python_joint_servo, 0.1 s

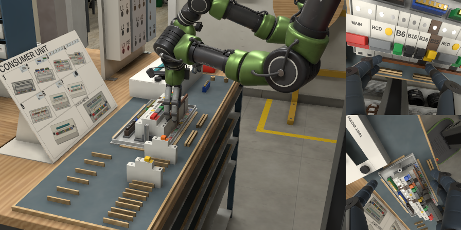R joints 2 -11 123 -23 -79 -146, 433 -273 1055, -1 0 -100, -79 61 0, 105, tips 0 -62 146, 12 60 147, -12 61 146. L joints -33 10 85 36 -77 114, 445 -93 969, 0 0 -100, -12 -99 0, 87, tips 0 53 148, 12 -48 146, -12 -55 147. Torso joints 822. Base. Camera 365 1133 1509, 6 -91 -41, -100 -8 1
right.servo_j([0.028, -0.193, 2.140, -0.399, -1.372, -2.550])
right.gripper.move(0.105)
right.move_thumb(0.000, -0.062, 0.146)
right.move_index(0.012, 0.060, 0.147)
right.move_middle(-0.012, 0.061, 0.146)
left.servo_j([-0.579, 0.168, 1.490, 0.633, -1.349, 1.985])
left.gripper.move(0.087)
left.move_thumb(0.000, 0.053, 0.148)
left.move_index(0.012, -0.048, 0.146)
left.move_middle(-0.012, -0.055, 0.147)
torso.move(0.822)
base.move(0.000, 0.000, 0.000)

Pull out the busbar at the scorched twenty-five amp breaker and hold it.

right.servo_j([0.028, -0.193, 2.141, -0.399, -1.372, -2.550])
right.gripper.move(0.106)
right.move_index(0.012, 0.061, 0.147)
right.move_middle(-0.012, 0.061, 0.147)
left.servo_j([-0.582, 0.169, 1.515, 0.623, -1.372, 2.006])
left.gripper.move(0.072)
left.move_thumb(0.000, 0.049, 0.148)
left.move_index(0.012, -0.039, 0.146)
left.move_middle(-0.012, -0.056, 0.147)
